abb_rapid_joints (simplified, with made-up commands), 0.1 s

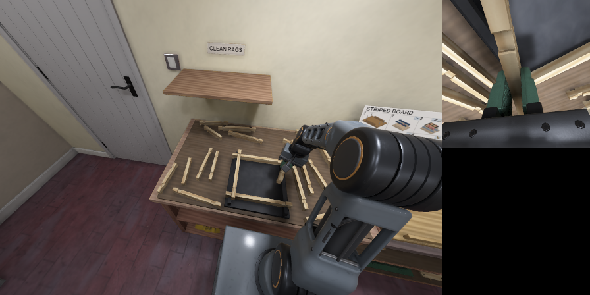R joints 7 15 116 9 48 5, 459 -28 955, 4 12 -99, 31 94 12, 15. Torso joints 480. Base. Camera 18 182 1506, 66 13 -74, 20 -98 0
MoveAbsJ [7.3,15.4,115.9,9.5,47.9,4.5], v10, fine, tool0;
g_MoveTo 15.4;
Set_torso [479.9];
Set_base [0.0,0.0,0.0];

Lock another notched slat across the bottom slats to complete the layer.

MoveAbsJ [7.0,8.8,124.5,5.2,47.0,-1.9], v400, fine, tool0;
g_MoveTo 0.0;
Set_base [0.2,0.0,0.0];
